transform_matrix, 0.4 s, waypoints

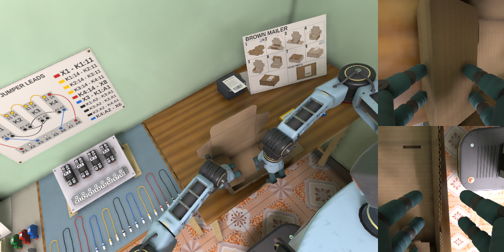R 330 -36 89, 4 0 -100, -100 7 -4, 42, tips 19 -29 131, 19 30 131, -19 29 131, -19 -29 131. L 408 96 61, 18 -33 -93, -11 -94 32, 40, tips 19 33 131, 19 -23 131, -19 -24 131, -19 43 130. Base. Camera 105 281 888, 59 -18 -79, -50 -85 -18
right matrix: -0.072 -0.997 0.036 0.330 -0.997 0.072 -0.002 -0.036 0.000 -0.036 -0.999 0.089; gripper: 0.042; thumb: 0.019 -0.029 0.131; index: 0.019 0.030 0.131; middle: -0.019 0.029 0.131; ring: -0.019 -0.029 0.131
left matrix: 0.978 -0.114 0.176 0.408 -0.049 -0.941 -0.334 0.096 0.204 0.318 -0.926 0.061; gripper: 0.040; thumb: 0.019 0.033 0.131; index: 0.019 -0.023 0.131; middle: -0.019 -0.024 0.131; ring: -0.019 0.043 0.130
base: 0.000 0.000 0.000

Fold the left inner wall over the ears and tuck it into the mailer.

right matrix: -0.072 -0.989 0.128 0.337 -0.997 0.072 -0.011 -0.036 0.002 -0.128 -0.992 0.060; gripper: 0.028; thumb: 0.019 -0.021 0.131; index: 0.019 0.022 0.131; middle: -0.019 0.023 0.131; ring: -0.019 -0.022 0.131
left matrix: 0.978 -0.113 0.173 0.408 -0.052 -0.945 -0.322 0.096 0.200 0.306 -0.931 0.055; gripper: 0.026; thumb: 0.018 0.027 0.131; index: 0.019 -0.016 0.129; middle: -0.019 -0.017 0.129; ring: -0.019 0.032 0.131
